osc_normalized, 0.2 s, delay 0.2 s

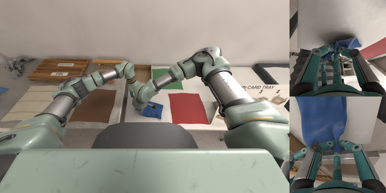R 397 48 888, 15 18 -97, -69 73 3, 4, tips 0 -14 148, 10 4 147, -6 0 148. L 472 37 889, -28 -29 -92, 87 -48 -12, 4, tips 0 2 146, 9 -10 147, -10 -10 147. Base. Head 0 57. Camera 97 2 1493, 54 0 -84, 0 -100 0

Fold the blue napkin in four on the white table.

[-0.009, -0.108, 0.009, 0.041, 0.002, -0.010, 0.94, 0.000, 0.000, 0.000, 0.000, 0.000, 0.000, 0.000, 0.000, 0.000, -0.023, -0.111, 0.010, 0.017, -0.005, -0.012, 1.00, 0.000, 0.000, 0.000, 0.000, 0.000, 0.000, 0.000, 0.000, 0.000, 0.000, 0.000, 0.000, 0.000, 0.000]
